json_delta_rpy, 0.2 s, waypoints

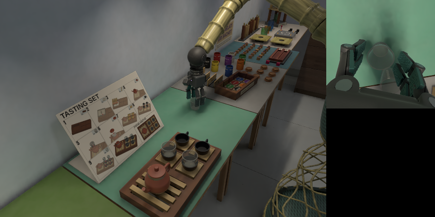R 692 -247 809, 0 0 -100, 54 -84 0, 71. Camera 679 811 1460, 14 -82 -56, -99 -14 -4

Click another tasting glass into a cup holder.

{"arm": {"position": {"x": 0.2, "y": -0.5, "z": -5.4}, "rotation": {"roll": 0.0, "pitch": -0.1, "yaw": 0.0}}}
